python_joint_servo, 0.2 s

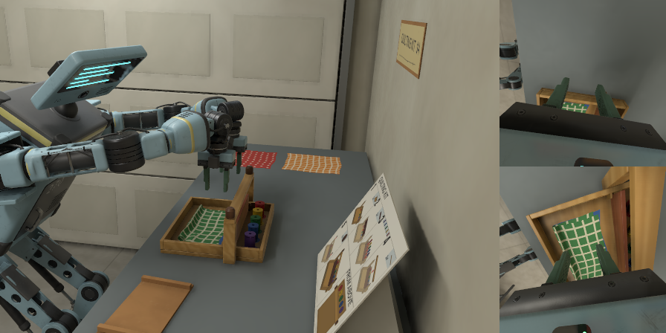R joints 133 -4 -89 48 98 -96 -33, 614 28 120, 0 1 -100, 100 -7 0, 49. L joints 126 28 -77 71 -93 104 129, 628 204 120, 1 1 -100, 100 -7 1, 50. Torso joints 302. Base. Camera 873 -1345 662, -11 94 -32, 99 12 3
right.servo_j([2.328, -0.070, -1.561, 0.845, 1.704, -1.676, -0.580])
right.gripper.move(0.049)
left.servo_j([2.198, 0.493, -1.336, 1.242, -1.631, 1.818, 2.249])
left.gripper.move(0.050)
torso.move(0.302)
base.move(0.000, 0.000, 0.000)

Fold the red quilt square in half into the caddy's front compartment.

right.servo_j([2.328, -0.075, -1.562, 0.840, 1.704, -1.677, -0.580])
left.servo_j([2.197, 0.495, -1.336, 1.243, -1.630, 1.817, 2.247])
base.move(0.000, 0.010, 0.000)
